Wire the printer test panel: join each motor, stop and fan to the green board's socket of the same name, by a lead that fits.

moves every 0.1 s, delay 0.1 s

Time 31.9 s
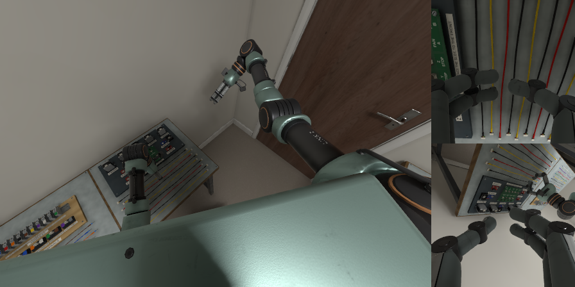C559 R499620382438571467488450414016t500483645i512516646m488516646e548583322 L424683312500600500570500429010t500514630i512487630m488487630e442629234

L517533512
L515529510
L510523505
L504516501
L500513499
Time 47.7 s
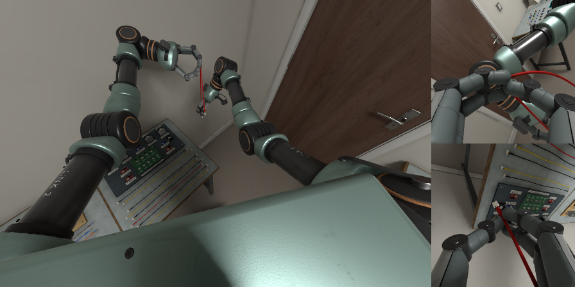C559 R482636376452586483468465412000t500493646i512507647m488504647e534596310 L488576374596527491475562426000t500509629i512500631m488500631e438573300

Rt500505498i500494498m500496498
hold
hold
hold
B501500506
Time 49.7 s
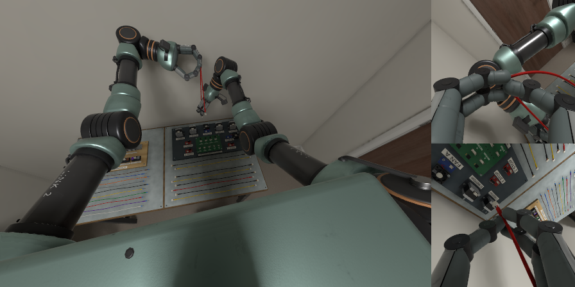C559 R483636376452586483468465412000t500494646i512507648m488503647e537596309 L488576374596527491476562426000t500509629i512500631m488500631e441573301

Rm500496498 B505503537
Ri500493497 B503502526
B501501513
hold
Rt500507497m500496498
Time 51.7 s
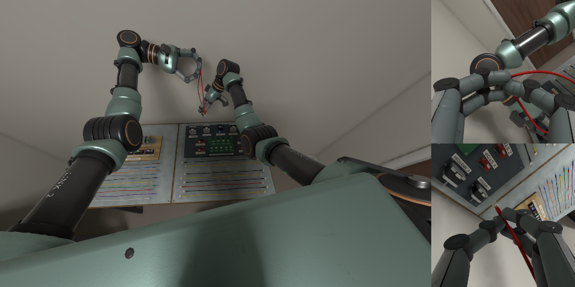C559 R485638378452587489456465417000t500494646i512506647m488502647e535599309 L487579375596527494477562425000t500509629i512500631m488500631e438575299

R516508505500519498500 L497516500500497500500
R516507504500519499500 L497515500500497501500
R516507504500519499500 L497516499500496501500
R517507503500519499500 L497515499500496500500
R517505502500518500500 L497515499500496500500
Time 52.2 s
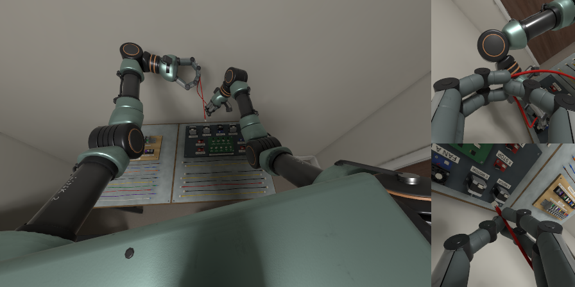C559 R494643382453588505430467437000t500494646i512506647m488502647e540607303 L486588376596528500482562424000t500509629i512500631m488500631e438581297

R517505502500519501500 L497515499500496501500
R517505502501518501500 L497516499500496501500
R517505501501518501500 L496517499500496500500
R516505501501519501500 L496518500500495500500
R515506501501519502500 L496519499500495500500
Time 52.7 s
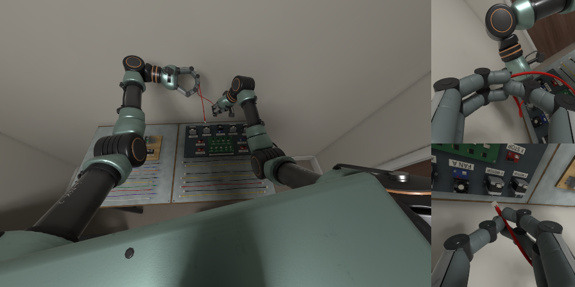C559 R503646384456587521414466463000t500494646i512506647m488502647e545614296 L484597377596529507487562422000t500509629i512500631m488500631e437588294

R514508501501518502500 L495521500500495501500
R513509502501518502500 L495522500500495501500
R511512504501518502500 L495524500500494500500
R509516504500518502500 L495528501500493500500
R506522505500517502500 L494532502500492500500
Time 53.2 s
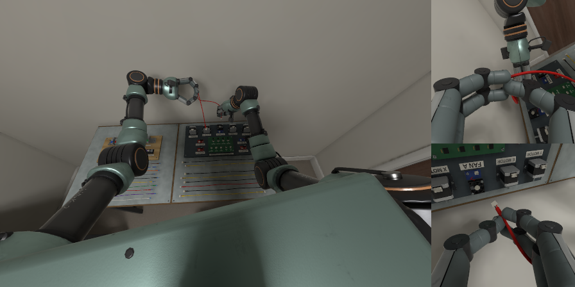C559 R509651386463586536408463493000t500494646i512506647m488502647e548619290 L481609378594529516495561421000t500509629i512500631m488500631e437595290

R503528507501517502500 L493536502500491501500
R500536507501516501500 L490542502499490501500
R497541506500515500500 L489547501499489502500
R494542504500512500500 L489549500500488502500
R494538501501510500500 L490545499500489503500
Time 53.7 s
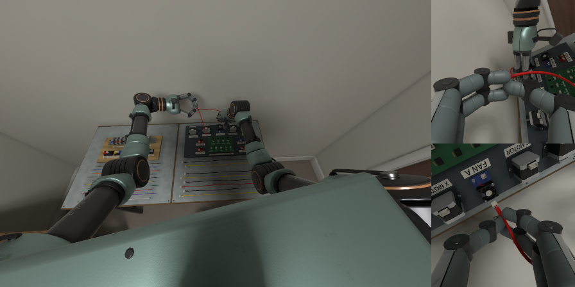C559 R510669390473585545410461519000t500494646i512506647m488502647e546620286 L477631380590531532507560421000t500509629i512500631m488500631e436602284

R496531499501507500500 L491537498500491502500
R497523498501504500500 L493528498500494502500
R499517499 L495521499500495501500
R500513498 L497515499499496501500
R501507499 L499509499
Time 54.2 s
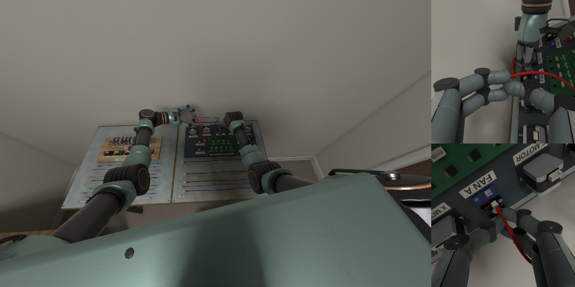C559 R508683391477584548412460527000t500494646i512506647m488502647e543620286 L473647381584534543516561422000t500509629i512500631m488500631e436607279

hold
hold
L500498498
hold
hold
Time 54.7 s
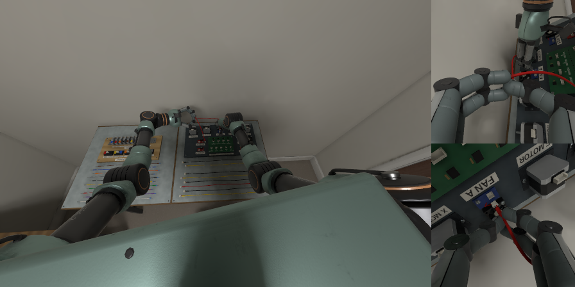C559 R509685391477584548412460526000t500494646i512506647m488502647e543619287 L473649381583534544516560422000t500509629i512500631m488500631e436607279

hold
L501498499
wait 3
R500501498501503500500
R499503497501506500500
R498505497502507500500
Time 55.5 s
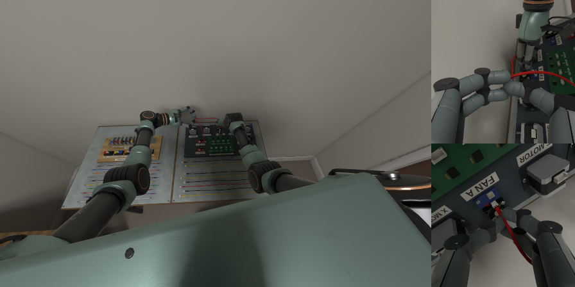C559 R509685391477584549412460528000t500494646i512506647m488502647e543619286 L473649381583534544516560422000t500509629i512500631m488500631e436607279

R498504498502507500500
R499504498501505500500
R500503499
R501503499
R501503498
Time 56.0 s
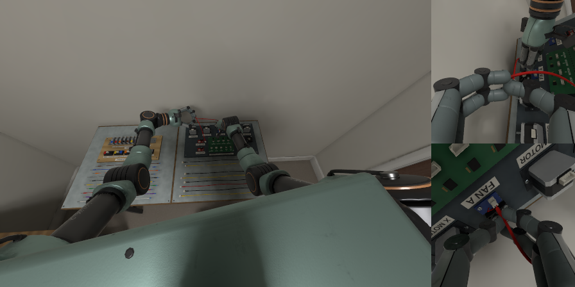C559 R508688390482583552415460535000t500494646i512506647m488502647e541620285 L473649381583534544516560422000t500509629i512500631m488500631e436607279

R501502498
hold
R501501499
hold
hold
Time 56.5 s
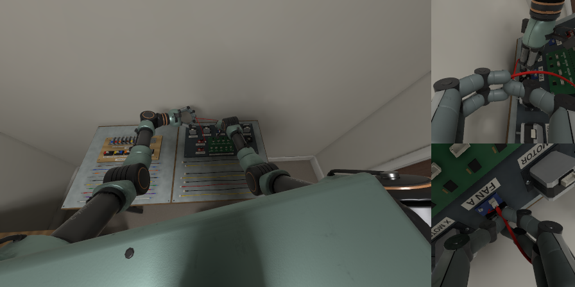C559 R508688390482583553415460535000t500495646i512507647m488503647e541620285 L473649381583534544516560422000t500509629i512500631m488500631e436607280

R501498498
R501495498
hold
hold
R500500499
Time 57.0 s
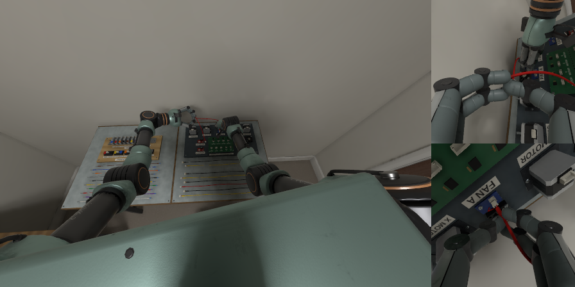C559 R508687390482583552415460535000t500495646i512507647m488503647e541620285 L473649381583534544516560422000t500509629i512500631m488500631e436607279

R500501499
R501502499
R501503499
hold
hold
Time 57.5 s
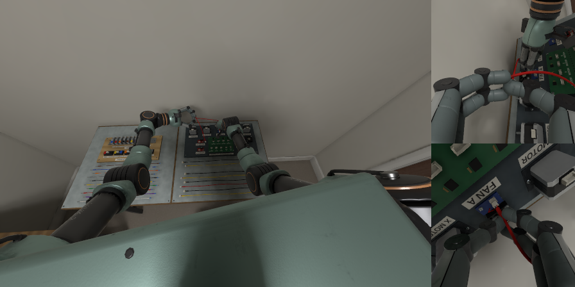C559 R508688390482583552415460535000t500495646i512507647m488503647e541620285 L473649381583534544516560422000t500509629i512500631m488500631e436607279

R501501498m500495498
hold
Rt500508496i500492497m500494497
R501502498t500513494i500488495m500490496
R501504498t500517491i500485493m500487494
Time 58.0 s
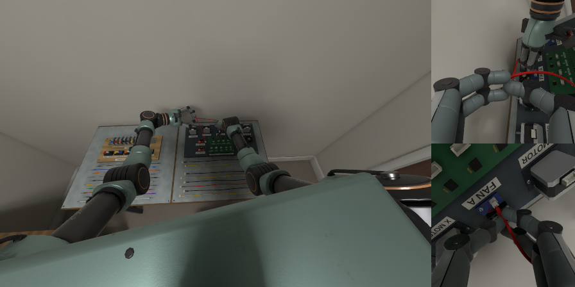C559 R508688390482583553415460535000t500495646i512507647m488503647e541620285 L473649381583534544516560422000t500509629i512500631m488500631e436607280

R502505497
R502505497
R502507497
R502507497
R503507497i500484493
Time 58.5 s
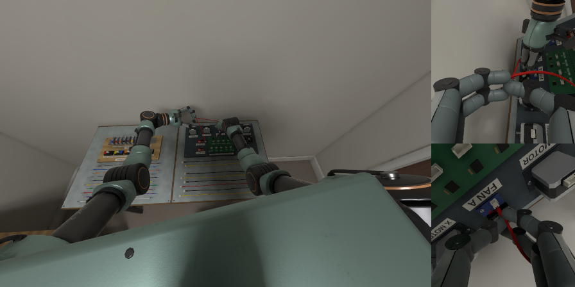C559 R508689390482583553416459535000t500497645i512507647m488501646e541620286 L473649381583534544516560422000t500509629i512500631m488500631e436607280

hold
hold
hold
Rt500518489i500481491m500485492
Rt500519489
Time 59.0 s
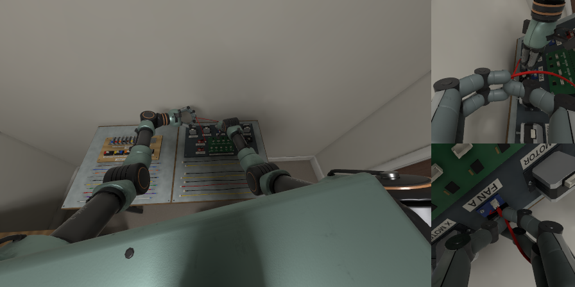C559 R509689391482583553416459535000t500497645i512507647m488501646e541620286 L473649381583534544516560422000t500509629i512500631m488500631e436607280

R503507497t500519488m500484491
R503509497i500480491
R503510497
R504511496
Rm500485492
hold
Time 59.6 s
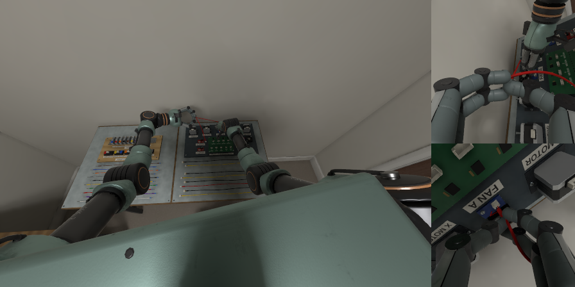C559 R509690391481582553416459534000t500498644i512507647m488501646e541620286 L473649381583534544516560422000t500509629i512500631m488500631e436607280

Rt500518489
hold
hold
R504510496
R504511495
R504511495
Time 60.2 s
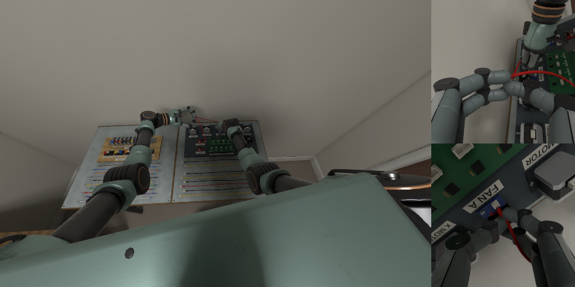C559 R509690391481582554416459534000t500498644i512507647m488501646e541620286 L473649381583534544516560422000t500509629i512500631m488500631e436607280

R504510495
R503505496
R502499497
R501497498
R501496499
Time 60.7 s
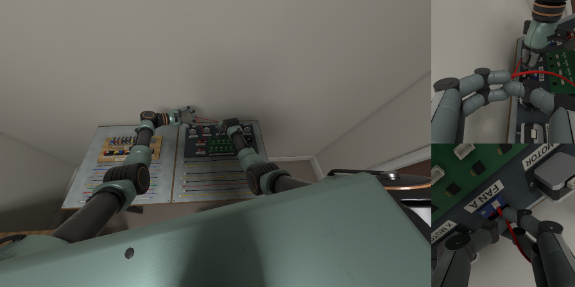C559 R509690390482583553415459535000t500498644i512507647m488501646e541620285 L473649381583534544516560422000t500509629i512500631m488500631e436607280

R502496499
hold
hold
R501497499
Rt500518490i500482491
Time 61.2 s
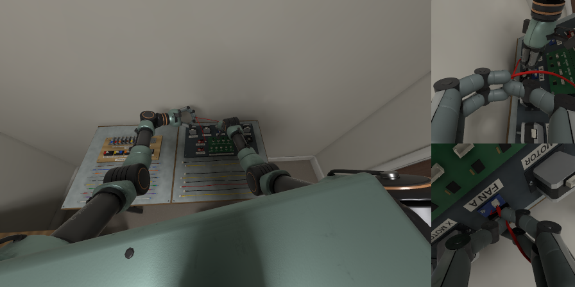C559 R509689390482583552415460535000t500498644i512505647m488501646e541620285 L473649381583534544516560422000t500509629i512500631m488500631e436607279

Rt500510494i500489494m500492495
Rt500495499i500502497m500506499
Rt500485501i500511499m500515500
Rt500483502i500512500m500516501
Rt500483502i500512501m500516502
Rt500493501i500506501m500512501
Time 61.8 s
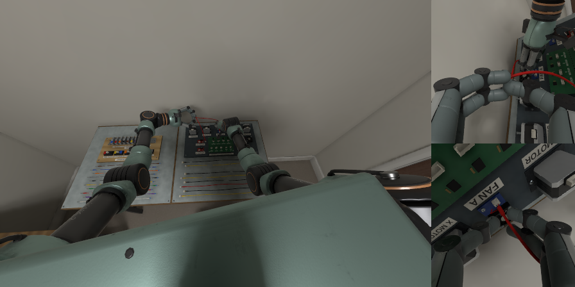C559 R509689390482583552415460535012t500485645i512515646m488514646e541620285 L473649381583534544516560422000t500509629i512500631m488500631e436607279

Rt500499500i500501500
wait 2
Rm500499500
hold
R500498498m500497500
R497497493500495500500m500497500
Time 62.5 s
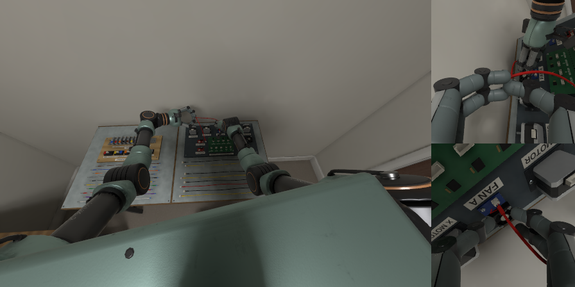C559 R509689390482583552415460535021t500481645i512517647m488522647e541620285 L473649381583534544516560422000t500509629i512500631m488500631e436607279

R494495488500490500500m500497500
R492494485499488500500m500497500
R492493485500488500500
R492491486500488500500
R494489488500488500500
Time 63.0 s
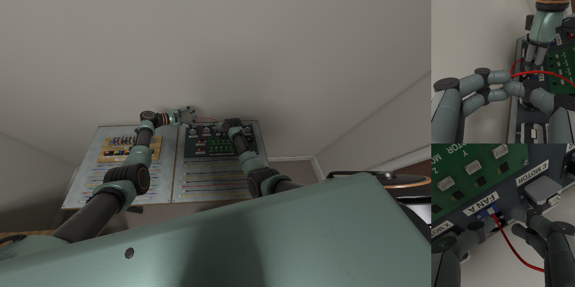C559 R505686384473583548410460520019t500481645i512517647m488518647e542622281 L473649381583534544516560422000t500509629i512500631m488500631e436607279

R495485492500488500500
R497482493500488500500
R498481495500488501500 L501498499500499500500
R499481495500488501500 L502498499498499499500
R503485498499487500500 L505498500493497497500
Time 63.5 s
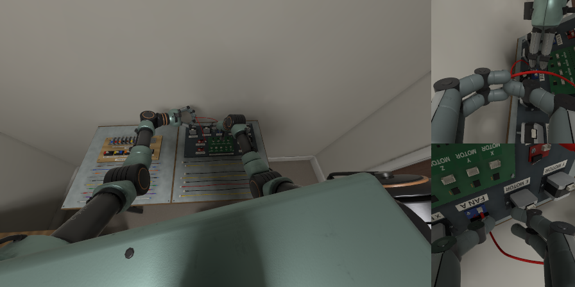C559 R503679380463583541409460500019t500481645i512517647m488517647e544623279 L473649381583534544517560422000t500509629i512500631m488500631e436607279

R507488499498486499500 L507497501488495495500
R511491501498485500500 L509497502485494494500
R512492502498486501500 L509497502484494494500
R513491502498486501500 L509497502484493494500
R512490502499487501500 L509497502484493494500
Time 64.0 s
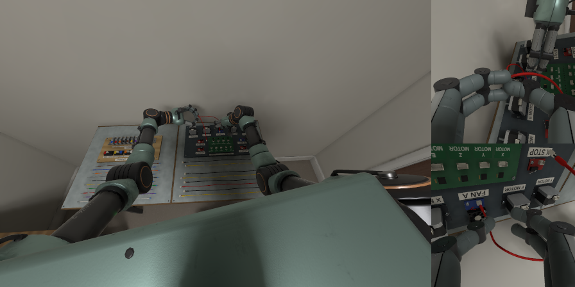C559 R507674381454584529411459479019t500481645i512517647m488517647e550621285 L476648383582537543529538412000t500509629i512500631m488500631e438606280

R513489501500487501500 L509497502483493494500
R513488501500488502500 L509496501484493494500
R513487502500488503500 L509496501484493494500
R514485503500487503500 L509497501484493494500
R515483502501487504500 L509496502484492494500
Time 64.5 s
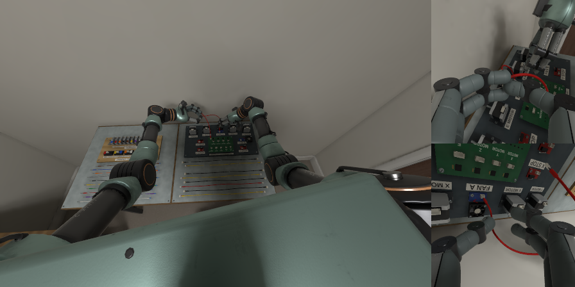C559 R513668382446583517420456459019t500481645i512517647m488517647e557618292 L481647384581541542543508410000t500509629i512500631m488500631e441605282

R515482502501487505500 L509496502484492494500
R515481501502488505500 L509495502484492494500
R515478502503488505500 L508496501484492494500
R515478501503488505500 L508496501485491494500
R516476501503488506500 L509496501484491494500
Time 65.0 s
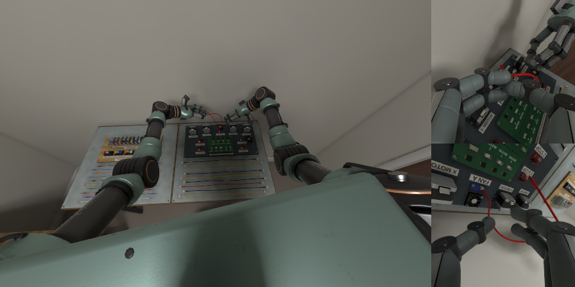C559 R521658383437577507435452441019t500481645i512517647m488517647e565613299 L485646386580544541555477419000t500509629i512500631m488500631e443603284

R516475501504488507500 L509495501484491494500
R516475501505489507500 L508495501486492495500
R509483500503493504500 L505496500491495497500
hold
R499498498
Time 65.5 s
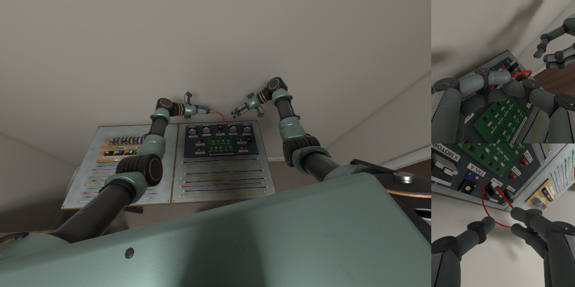C559 R527648384429571499451450429019t500481645i512517647m488517647e571607304 L489645387578547541561456434000t500509629i512500631m488500631e446601285

R499499499500500500500
hold
hold
hold
R499498498
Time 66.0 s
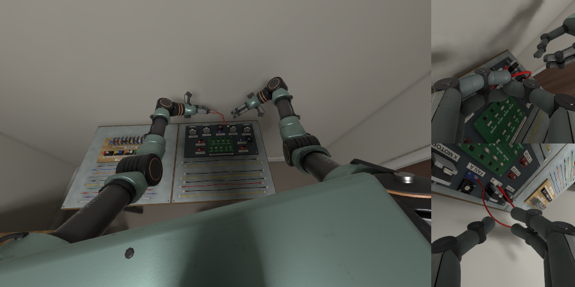C559 R528648384429571499451450429019t500481645i512517647m488517647e571607304 L489645387578547541561456434000t500509629i512500631m488500631e446601285

R499498498
hold
hold
hold
hold
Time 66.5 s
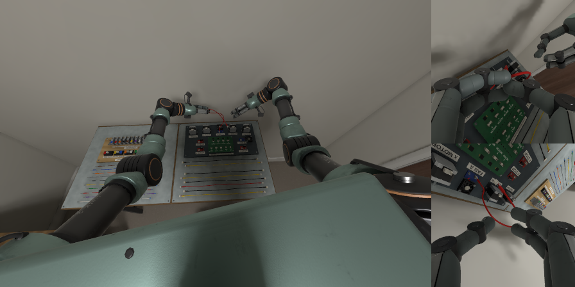C559 R528648384429571499451450429019t500481645i512517647m488517647e571607304 L489645387578547541561456434000t500509629i512500631m488500631e446601285

hold
hold
hold
R493508494498500493500t500498500i500502500m500503500
R486517489495500487500
R482519487494501483500t500498500m500502500
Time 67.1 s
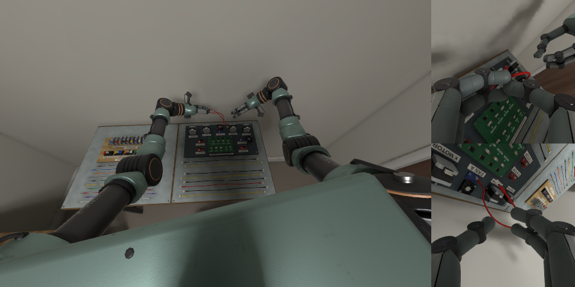C559 R527649384432573499449451429019t500481645i512518647m488518647e570607304 L489645387578547541561456434000t500509629i512500631m488500631e446601285

R484516488495501482500
R486514489496502482500i500501500
R488511490497503483500
R489508491498504483500
R490506492498504483500
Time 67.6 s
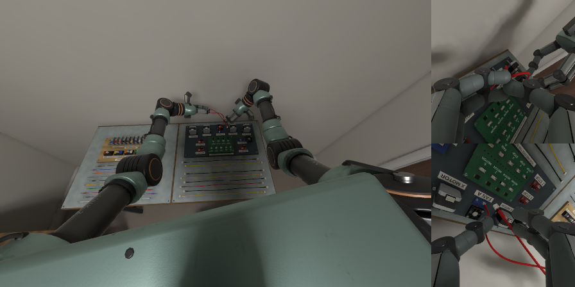C559 R520659378456590493434463435023t500479645i512520647m488520647e557610303 L489645387578547541561456434000t500509629i512500631m488500631e446601285

R491503493499505483500
R492500494500506483500
R492499496501506485500
R492498500501506487500
R493501505501504491500
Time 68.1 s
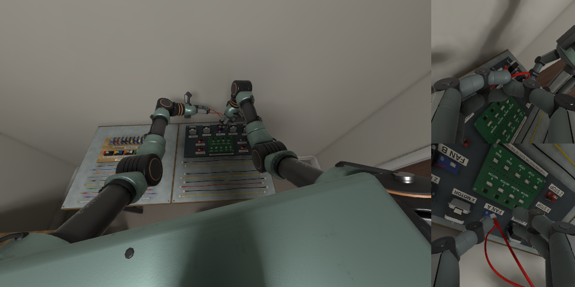C559 R517661375483598495420483442023t500479645i512520647m488520647e545610301 L489645387578547541561456434000t500509629i512500631m488500631e446601285

R493504509501502495500
R494506511
R494505511
R496503506500500500500
R498500501
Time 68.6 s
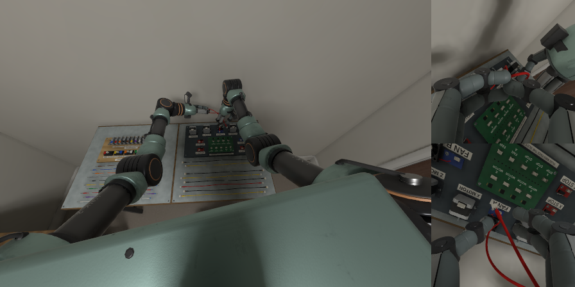C559 R513663380492600496417491445023t500479645i512520647m488520647e539604305 L489645387578547541561456434000t500509629i512500631m488500631e446601285

hold
hold
hold
R502499499
Rt500504500i500495500m500496500
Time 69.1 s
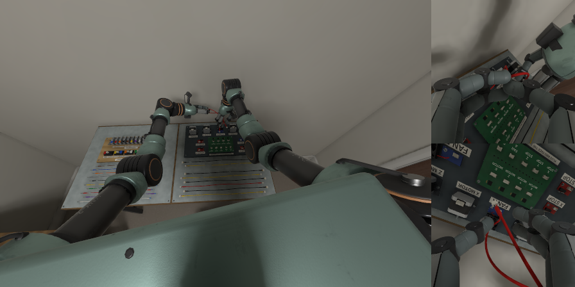C559 R513664381492600496417491445023t500479645i512520647m488520647e539603306 L489645387578547541561456434000t500509629i512500631m488500631e446601285

Rt500505500m500495500
Rt500505500i500495500m500495500
Rt500505500i500494500m500495500
Rt500505500i500495500m500495500
Rt500505500i500495500m500495500
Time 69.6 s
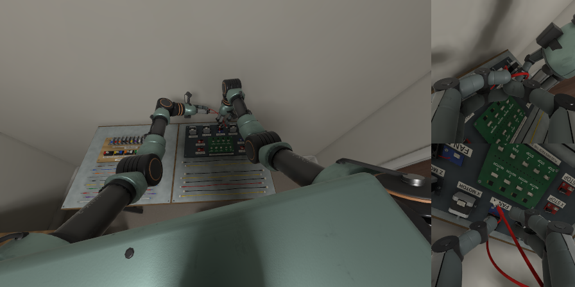C559 R513664381492600496417491445013t500484645i512515647m488515647e539603306 L489645387578547541561456434000t500509629i512500631m488500631e446601285

Rt500505500i500494500m500495500
Rt500505500i500494500m500495500
Rt500505500i500494500m500495500
Rt500505500i500494500m500495500
Rt500505500i500494500m500495500
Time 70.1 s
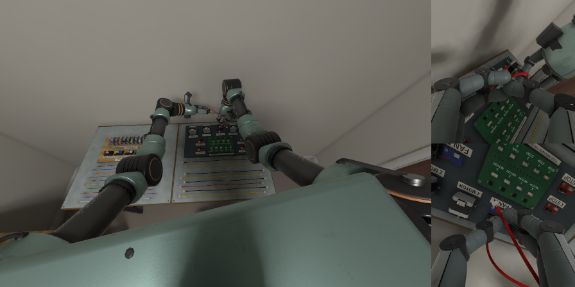C559 R513664381492600496417491445000t500492646i512507647m488508647e539603306 L489645387578547541561456434000t500509629i512500631m488500631e446601285

Rt500506500i500494499m500494500
Rt500503498i500496498m500499499
Rt500507497i500492497m500496498
Rt500508496i500491496m500495498
Rt500507497i500492497m500496499
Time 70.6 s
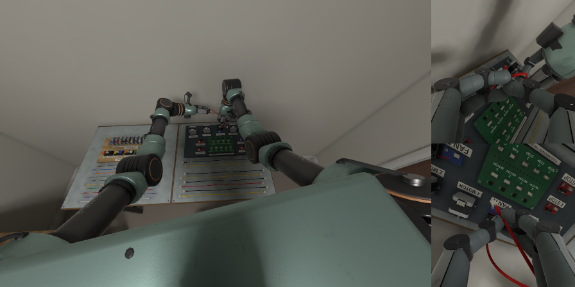C559 R513664381492600496417491445000t500493646i512506648m488504647e539603306 L489645387578547541561456434000t500509629i512500631m488500631e446601285

Rt500506498
Li500512491m500512491
Lt500492493i500504494m500504494
Lt500505499i500489499m500489499
Lt500514500i500480499m500480499
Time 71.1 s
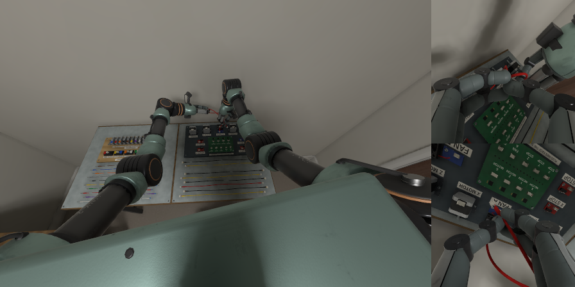C559 R513664381492600496417491445000t500494646i512505648m488503647e539603306 L489645387578547541561456434000t500509629i512500631m488500631e446601285

Lt500517502i500478501m500478501
Lt500512502i500479501m500480501
hold
Lt500501500i500497500m500497500
Li500502500m500502500
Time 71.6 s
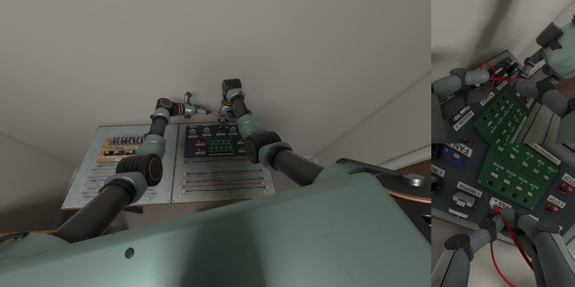C559 R513664381492600496417491445000t500494646i512505648m488503647e539603306 L489645387578547541561456434031t500523630i512475630m488475631e446601285

Li500504500
hold
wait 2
L499498498
L497497497
R500498498 L494495495
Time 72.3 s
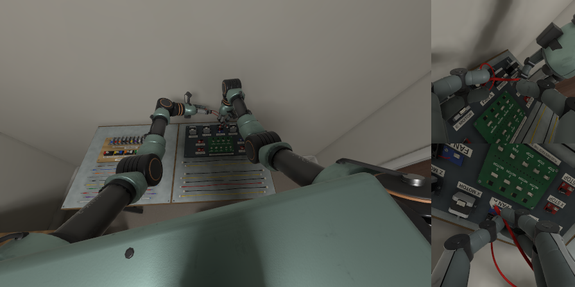C559 R513664381492600496417491445000t500494646i512505648m488503647e539603306 L489645387578547541561456434029t500524630i512477630m488477631e446601285

R500496498 L490492492
R500492498 L485489489
R500488498 L480487487
R500483498 L479487487
R500481499 L480487488
